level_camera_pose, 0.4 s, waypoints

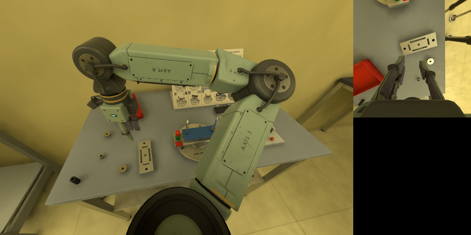R -160 340 265, 1 100 0, -5 0 -100, 36. Base. Head 2 45. Camera 1328, 0 71 70, 100 0 0
R460585316501600500495500400036 B500500500 E500500

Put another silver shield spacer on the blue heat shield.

R425602310500600500486500401036
